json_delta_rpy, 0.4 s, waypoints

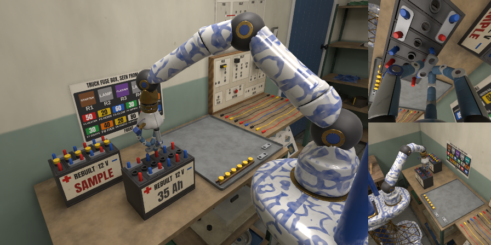R 552 260 212, 9 0 -100, 100 1 9, 15, tips 0 -22 147, 6 11 143, -7 11 143. Base. Camera -104 615 666, 71 -55 -45, -63 -77 -4

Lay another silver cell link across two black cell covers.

{"arm": {"position": {"x": 2.3, "y": 10.6, "z": -0.6}, "rotation": {"roll": 0.3, "pitch": -0.6, "yaw": 0.1}, "grip": 0.00, "thumb": {"thumb_x": 0.0, "thumb_y": 17.0, "thumb_z": -7.3}, "index": {"index_x": -7.6, "index_y": -11.5, "index_z": -7.0}, "middle": {"middle_x": 7.1, "middle_y": -11.3, "middle_z": -6.2}}, "base": {"forward": 0.0, "left": 0.1, "turn_left": 0.0}}
